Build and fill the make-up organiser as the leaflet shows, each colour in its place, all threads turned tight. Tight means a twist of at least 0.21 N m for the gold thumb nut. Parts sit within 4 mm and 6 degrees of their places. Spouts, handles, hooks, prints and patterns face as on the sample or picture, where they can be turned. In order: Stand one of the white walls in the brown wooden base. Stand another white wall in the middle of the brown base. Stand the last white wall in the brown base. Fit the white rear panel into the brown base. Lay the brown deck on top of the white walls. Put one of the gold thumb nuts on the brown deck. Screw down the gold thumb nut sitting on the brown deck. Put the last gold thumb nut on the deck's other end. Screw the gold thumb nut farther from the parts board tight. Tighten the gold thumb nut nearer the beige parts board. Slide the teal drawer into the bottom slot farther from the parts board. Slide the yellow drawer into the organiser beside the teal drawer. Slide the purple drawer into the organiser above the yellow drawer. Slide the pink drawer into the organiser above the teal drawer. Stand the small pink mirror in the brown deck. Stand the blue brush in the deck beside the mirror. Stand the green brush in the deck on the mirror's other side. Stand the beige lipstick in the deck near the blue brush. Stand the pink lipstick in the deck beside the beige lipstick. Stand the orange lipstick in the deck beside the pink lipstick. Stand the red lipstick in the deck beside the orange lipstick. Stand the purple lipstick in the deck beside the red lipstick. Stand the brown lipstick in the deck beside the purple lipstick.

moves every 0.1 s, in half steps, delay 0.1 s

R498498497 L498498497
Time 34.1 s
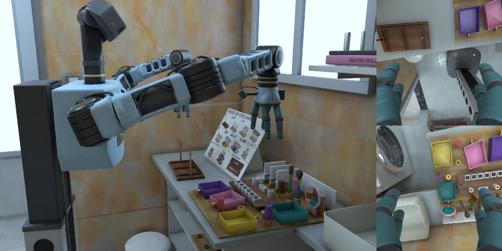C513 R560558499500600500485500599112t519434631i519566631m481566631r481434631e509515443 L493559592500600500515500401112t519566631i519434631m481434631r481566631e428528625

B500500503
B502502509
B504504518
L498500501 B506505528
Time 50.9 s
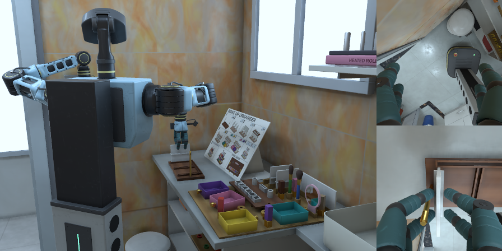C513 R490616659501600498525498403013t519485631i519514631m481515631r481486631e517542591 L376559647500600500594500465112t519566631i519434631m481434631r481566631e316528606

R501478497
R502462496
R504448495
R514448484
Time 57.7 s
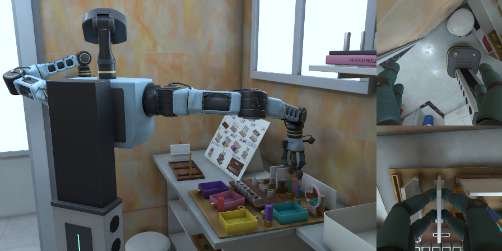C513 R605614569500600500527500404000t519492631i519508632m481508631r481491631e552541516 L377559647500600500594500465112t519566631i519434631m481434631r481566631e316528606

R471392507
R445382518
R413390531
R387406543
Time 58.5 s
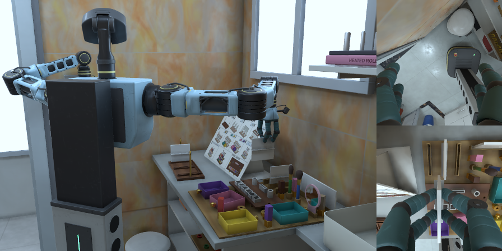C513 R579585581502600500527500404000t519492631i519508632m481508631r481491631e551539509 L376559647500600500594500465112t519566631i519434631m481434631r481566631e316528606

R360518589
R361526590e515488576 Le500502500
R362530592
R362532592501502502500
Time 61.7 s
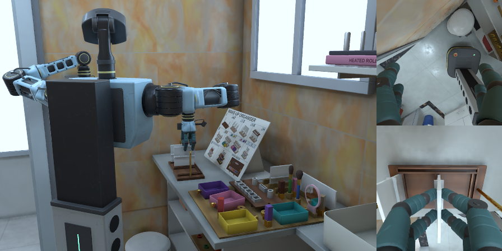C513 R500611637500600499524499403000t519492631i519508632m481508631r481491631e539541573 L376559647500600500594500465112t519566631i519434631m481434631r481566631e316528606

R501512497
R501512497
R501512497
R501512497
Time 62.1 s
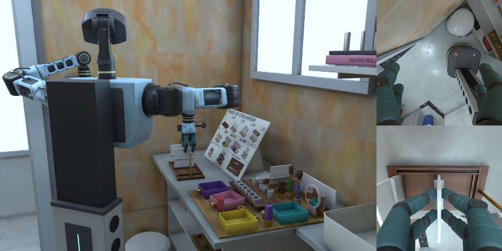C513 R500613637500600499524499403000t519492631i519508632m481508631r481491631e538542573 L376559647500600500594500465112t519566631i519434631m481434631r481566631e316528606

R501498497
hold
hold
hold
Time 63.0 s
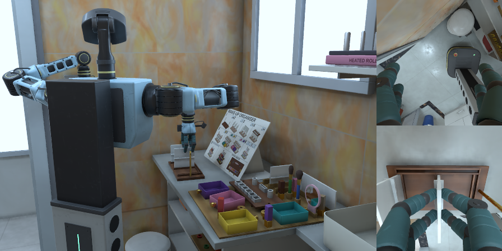C513 R499613637500600499524499403000t519492631i519508632m481508631r481491630e538542573 L376559647500600500594500465112t519566631i519434631m481434631r481566631e316528606

R500502496
R501508497
R501510497
R501498497
hold
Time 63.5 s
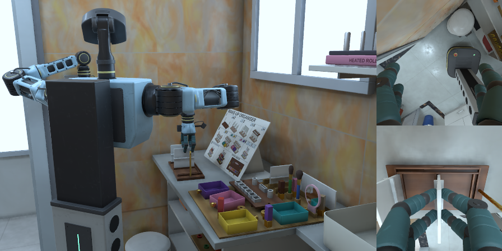C513 R499613637501600499524499403000t519492631i519508631m481508631r481491630e538542573 L376559647500600500594500465112t519566631i519434631m481434631r481566631e316528606

hold
hold
hold
hold
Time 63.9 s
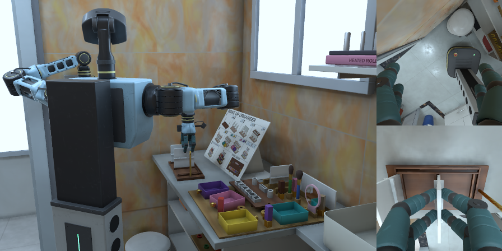C513 R499613637500600499524499403000t519492631i519508631m481508631r481491630e539542573 L376559647500600500594500465112t519566631i519434631m481434631r481566631e316528606

hold
hold
R500498500
R499500498500502500500
R499504498
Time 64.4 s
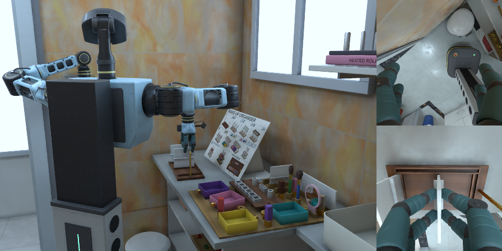C513 R499613637500600499524499403000t519492631i519508631m481508631r481491630e539542573 L376559647500600500594500465112t519566631i519434631m481434631r481566631e316528606

R501508497
R501512497
R501498497
hold
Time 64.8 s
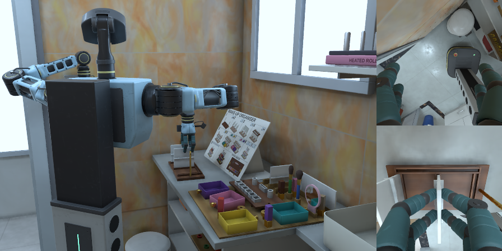C513 R499613637501600499523499403000t519492631i519508631m481508631r481491630e538542574 L376559647500600500594500465112t519566631i519434631m481434631r481566631e316528606

hold
hold
hold
hold
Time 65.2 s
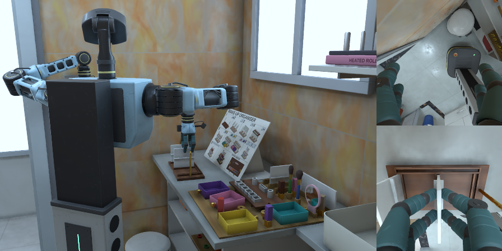C513 R499613637501600499523499403000t519492631i519508631m481508631r481491630e538542574 L376559647500600500594500465112t519566631i519434631m481434631r481566631e316528606

R502498496
R503496498
R503498498
R503502498
R502508496
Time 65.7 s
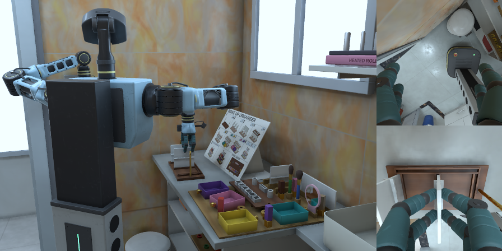C513 R499613637501600499523499403000t519492631i519508631m481508631r481491630e538542573 L376559647500600500594500465112t519566631i519434631m481434631r481566631e316528606

R501510497
R501498497
hold
hold
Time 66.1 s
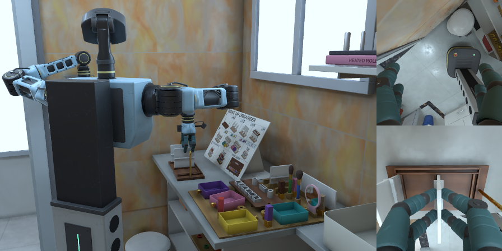C513 R499613637501600499523499403000t519492631i519508631m481508631r481491630e538542573 L376559647500600500594500465112t519566631i519434631m481434631r481566631e316528606

hold
hold
hold
hold
R502496499
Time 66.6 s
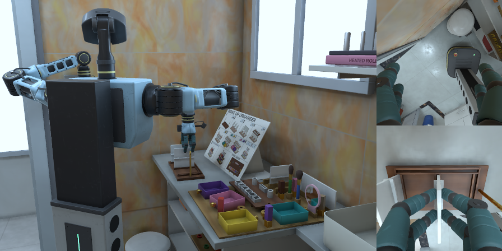C513 R499613637501600499523499403000t519492631i519508631m481508631r481491630e539542573 L376559647500600500594500465112t519566631i519434631m481434631r481566631e316528606

R501492502498498501500
R501496502
R500502500
R501508497
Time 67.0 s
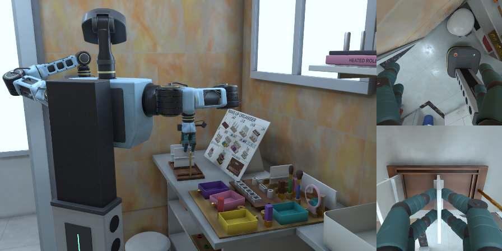C513 R500613637500600498524498403000t519492631i519508631m481508631r481491630e538542574 L376559647500600500594500465112t519566631i519434631m481434631r481566631e316528606

R501510497
R501512497
R501512497
hold
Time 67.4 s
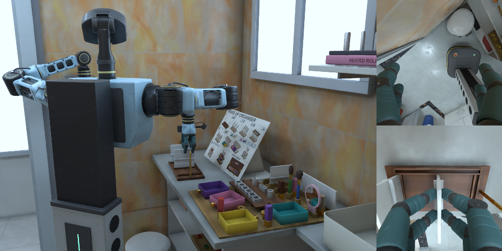C513 R499615637500600498524498403000t519492631i519508631m481508631r481491630e538543574 L376559647500600500594500465112t519566631i519434631m481434631r481566631e316528606

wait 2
Rt500506498i500489495m500490495r500509496
Rt500499500i500500501m500501500r500501500
Rt500498500i500502500m500502500r500498500
Rt500496500i500504500m500504500r500496500
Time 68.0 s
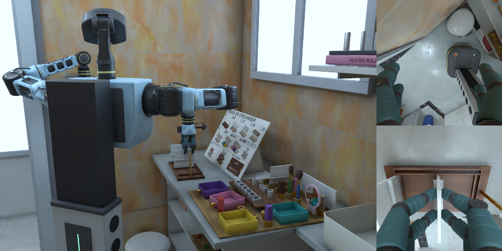C513 R499615637500600498524498403003t519490631i519509632m481509631r481490631e538543574 L376559647500600500594500465112t519566631i519434631m481434631r481566631e316528606

Rt500496500i500504499m500504500r500496500
Rm500503500
Ri500503500m500502500r500499500
Ri500502500
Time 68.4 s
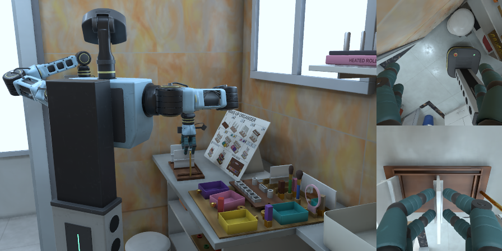C513 R500616637500600498524498403011t519486631i519513631m481513631r481486631e538543574 L376559647500600500594500465112t519566631i519434631m481434631r481566631e316528606

Rm500501500
hold
R501492497r500499501
R501480497
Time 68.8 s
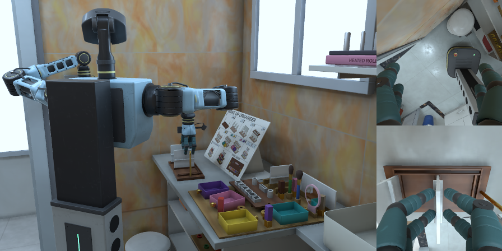C513 R500615637500600498524498403012t519486631i519515631m481514631r481486631e538543574 L376559647500600500594500465112t519566631i519434631m481434631r481566631e316528606

R501458497500506500500
R501436497500514500500
R509416492500530500500
R526404481502554499500
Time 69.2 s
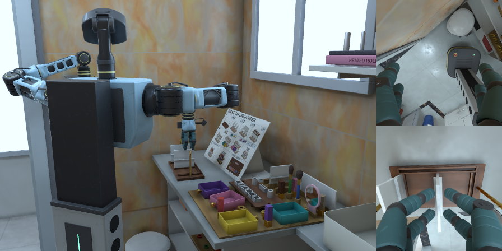C513 R500608637500600498519498402013t519486631i519515631m481514631r481485632e539541573 L376559647500600500594500465112t519566631i519434631m481434631r481566631e316528606

R548406467500574500500
R572418452500586500500
R589436439500592500500
R601454431500594500500
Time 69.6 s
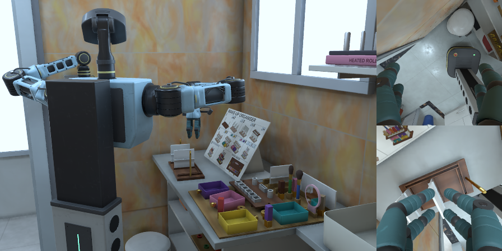C513 R508593632500600499478499403013t519486631i519515631m481514631r481485632e543535566 L376559647500600500594500465112t519566631i519434631m481434631r481566631e316528606

R607470425500594500500
R608480424500596500500e534496400
R609494422500596500500e527500397
R609506422500596500500
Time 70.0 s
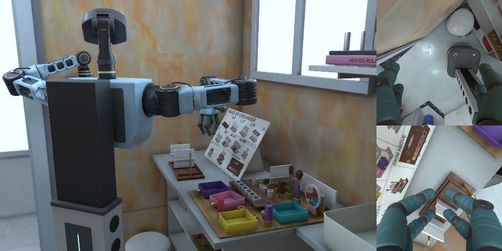C513 R526588620499600500429500429013t519486631i519515631m481514631r481485632e551534549 L376559647500600500594500465112t519566631i519434631m481434631r481566631e316528606

R607518423498594501500
R608524424497594499500
R609530429499594498500
R608534432499594498500
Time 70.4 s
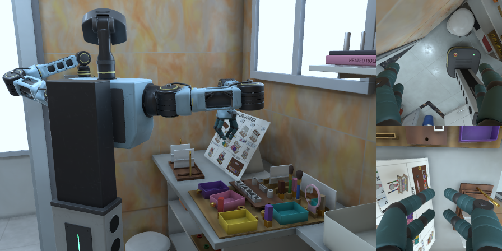C513 R544590607499600501403499477013t519486631i519515631m481514631r481485632e554536532 L376559647500600500594500465112t519566631i519434631m481434631r481566631e316528606

R610536435499594498500
R611536437499594498500
R611536439499594498500
R612534441499594498500
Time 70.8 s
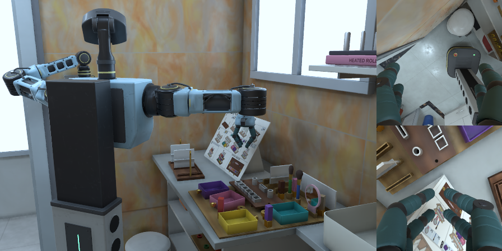C513 R563597596499600501405499533013t519486631i519515631m481514631r481485632e553538521 L376559647500600500594500465112t519566631i519434631m481434631r481566631e316528606

R612536441499594498500
R612536441499592498500
R605538445499588498500
R597536451501582497500
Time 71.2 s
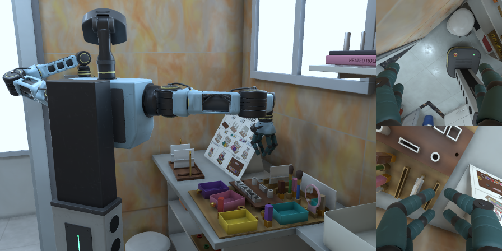C513 R582603586499600500437499578013t519486631i519515631m481514631r481485632e552540516 L376559647500600500594500465112t519566631i519434631m481434631r481566631e316528606

R577532461501566497500
R553524471501548497500
R530516484501530497500
hold
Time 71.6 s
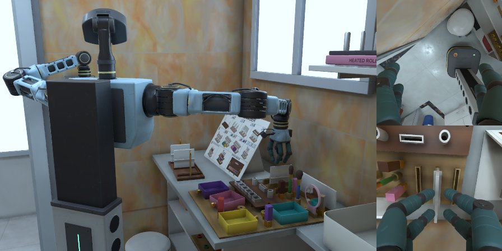C513 R595608580500600500470500595013t519486631i519515631m481514631r481485632e552540517 L377559647500600500594500465112t519566631i519434631m481434631r481566631e316528606

R503502498
hold
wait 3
R496498500
hold
